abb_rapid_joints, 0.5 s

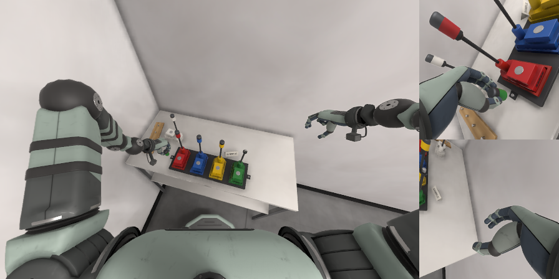R joints 164 29 -34 110 -23 -23 -57, 449 -401 1132, 0 0 -100, 90 43 0, 42, tips 13 12 104, 20 67 105, 5 66 105, -9 34 55. L joints 114 11 -15 106 -38 16 -53, 484 231 908, 1 1 -100, -81 59 0, 17, tips 13 -24 105, 20 -54 105, 5 -53 105, -8 -34 49. Torso joints 835. Base. Head 0 56. Camera 125 -1 1556, 56 0 -83, 0 -100 0
T_ROB_R: MoveAbsJ [164.4,29.1,-34.3,110.4,-22.6,-23.3,-57.0], vmax, fine, tool0;
T_ROB_R: g_MoveTo 42.0;
T_ROB_R: Set_thumb [12.8,11.9,104.4];
T_ROB_R: Set_index [19.6,66.6,105.0];
T_ROB_R: Set_middle [5.2,66.5,105.2];
T_ROB_R: Set_ring [-8.7,34.0,55.0];
T_ROB_L: MoveAbsJ [114.3,11.3,-15.4,106.1,-38.5,16.0,-53.4], vmax, fine, tool0;
T_ROB_L: g_MoveTo 16.5;
T_ROB_L: Set_thumb [12.7,-24.1,104.6];
T_ROB_L: Set_index [20.2,-53.7,105.2];
T_ROB_L: Set_middle [4.9,-52.7,105.4];
T_ROB_L: Set_ring [-8.4,-33.7,49.1];
Set_torso [834.7];
Set_base [0.0,0.0,0.0];
Set_head [-0.1,56.0];

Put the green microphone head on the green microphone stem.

T_ROB_R: MoveAbsJ [164.3,29.2,-34.3,110.3,-22.6,-23.3,-57.0], vmax, fine, tool0;
T_ROB_R: g_MoveTo 41.9;
T_ROB_R: Set_thumb [12.6,11.5,103.9];
T_ROB_R: Set_index [19.5,66.5,105.0];
T_ROB_R: Set_middle [5.4,66.4,105.1];
T_ROB_R: Set_ring [-8.7,33.9,54.4];
T_ROB_L: MoveAbsJ [126.8,-0.2,-7.6,135.3,-34.7,34.4,-52.2], vmax, fine, tool0;
T_ROB_L: g_MoveTo 1.2;
T_ROB_L: Set_thumb [13.5,-36.4,101.1];
T_ROB_L: Set_index [18.7,-47.9,104.0];
T_ROB_L: Set_middle [4.8,-45.7,103.3];
T_ROB_L: Set_ring [-8.4,-34.7,47.8];
Set_base [0.0,-0.1,0.0];
